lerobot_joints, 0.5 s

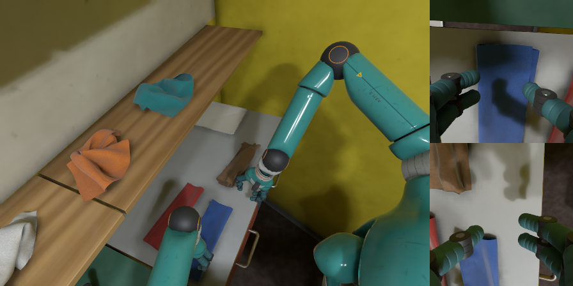R joints 116 58 -127 123 64 -45 -85, 442 -188 890, 35 -1 -94, -94 -7 -35, 36, tips 0 -27 145, 12 26 147, -12 25 146. L joints 86 44 -77 94 -98 81 74, 486 95 893, 7 0 -100, 99 10 7, 44, tips 0 31 145, 12 -30 147, -12 -30 146. Torso joints 483. Base. Camera 236 279 1659, 40 -58 -71, -86 -50 -7
{"right_j1.pos": 115.9, "right_j2.pos": 57.8, "right_j3.pos": -126.6, "right_j4.pos": 123.0, "right_j5.pos": 63.7, "right_j6.pos": -45.2, "right_j7.pos": -85.2, "right_grip.pos": 28, "right_thumb_x.pos": 0.0, "right_thumb_y.pos": -27.2, "right_thumb_z.pos": 145.4, "right_index_x.pos": 11.5, "right_index_y.pos": 25.7, "right_index_z.pos": 146.6, "right_middle_x.pos": -11.5, "right_middle_y.pos": 25.2, "right_middle_z.pos": 146.2, "left_j1.pos": 85.7, "left_j2.pos": 43.7, "left_j3.pos": -77.3, "left_j4.pos": 93.5, "left_j5.pos": -97.8, "left_j6.pos": 80.7, "left_j7.pos": 73.6, "left_grip.pos": 35, "left_thumb_x.pos": 0.0, "left_thumb_y.pos": 31.0, "left_thumb_z.pos": 145.4, "left_index_x.pos": 11.5, "left_index_y.pos": -29.9, "left_index_z.pos": 146.7, "left_middle_x.pos": -11.5, "left_middle_y.pos": -30.0, "left_middle_z.pos": 146.4, "t1.pos": 482.7, "forward.pos": 0.0, "left.pos": 0.0, "turn_left.pos": 0.0}

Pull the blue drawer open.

{"right_j1.pos": 102.4, "right_j2.pos": 72.3, "right_j3.pos": -126.4, "right_j4.pos": 138.9, "right_j5.pos": 27.6, "right_j6.pos": -62.1, "right_j7.pos": -70.0, "right_grip.pos": 29, "right_thumb_x.pos": 0.0, "right_thumb_y.pos": -27.6, "right_thumb_z.pos": 145.5, "right_index_x.pos": 11.5, "right_index_y.pos": 25.6, "right_index_z.pos": 146.3, "right_middle_x.pos": -11.5, "right_middle_y.pos": 25.6, "right_middle_z.pos": 146.3, "left_j1.pos": 86.3, "left_j2.pos": 43.6, "left_j3.pos": -78.2, "left_j4.pos": 100.8, "left_j5.pos": -102.7, "left_j6.pos": 80.3, "left_j7.pos": 81.1, "left_grip.pos": 35, "left_thumb_x.pos": 0.0, "left_thumb_y.pos": 31.7, "left_thumb_z.pos": 145.3, "left_index_x.pos": 11.5, "left_index_y.pos": -30.0, "left_index_z.pos": 146.7, "left_middle_x.pos": -11.5, "left_middle_y.pos": -30.1, "left_middle_z.pos": 146.3, "t1.pos": 483.0, "forward.pos": 0.0, "left.pos": 0.1, "turn_left.pos": 0.0}
